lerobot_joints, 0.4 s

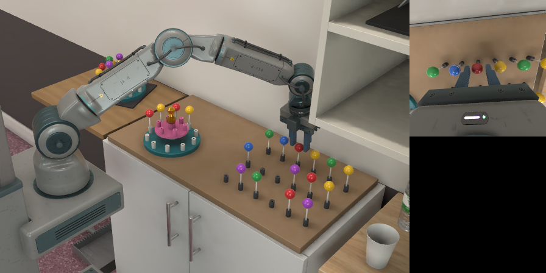R joints 26 53 -26 61 29 65 -54, 606 -407 106, 14 0 -99, 2 -100 0, 36. Torso joints 459. Base. Camera -565 -1136 976, 61 58 -53, 69 -72 1
{"j1.pos": 25.9, "j2.pos": 52.8, "j3.pos": -25.9, "j4.pos": 61.2, "j5.pos": 28.7, "j6.pos": 65.3, "j7.pos": -53.6, "grip.pos": 33, "t1.pos": 459.0, "forward.pos": 0.0, "left.pos": 0.0, "turn_left.pos": 0.0}

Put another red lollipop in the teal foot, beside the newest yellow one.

{"j1.pos": 25.8, "j2.pos": 53.2, "j3.pos": -25.6, "j4.pos": 62.2, "j5.pos": 28.9, "j6.pos": 63.8, "j7.pos": -53.8, "grip.pos": 33, "t1.pos": 459.0, "forward.pos": 0.0, "left.pos": 0.0, "turn_left.pos": 0.0}
